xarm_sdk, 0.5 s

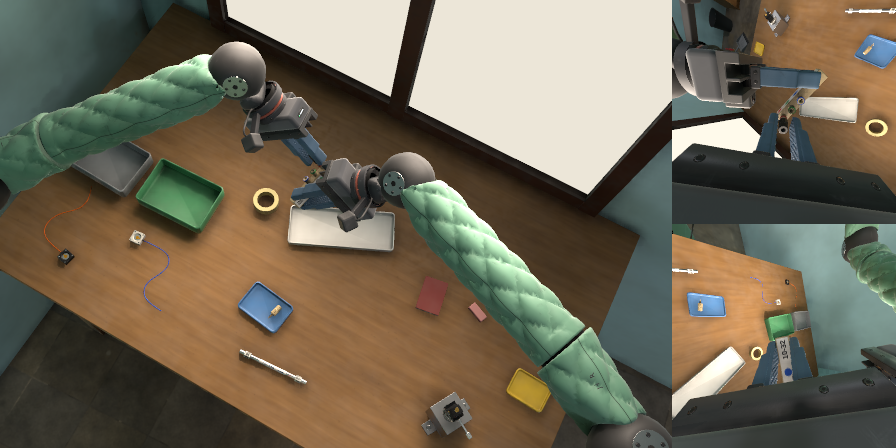R 717 -73 328, -15 77 -62, 9 64 77, 17. L 779 -67 367, -10 -64 -76, 1 76 -65, 18. Camera 242 -249 1471, 36 9 -93, 33 -94 4
right.set_servo_cartesian([716.5, -72.6, 327.8, 129.0, -9.4, -176.4])
right.set_gripper_position(131)
left.set_servo_cartesian([778.7, -67.2, 367.2, -139.7, -3.9, 176.0])
left.set_gripper_position(136)

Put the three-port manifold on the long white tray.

right.set_servo_cartesian([716.5, -72.6, 328.0, 129.0, -9.3, -176.4])
right.set_gripper_position(0)
left.set_servo_cartesian([779.1, -67.5, 367.2, -163.9, -37.5, 236.2])
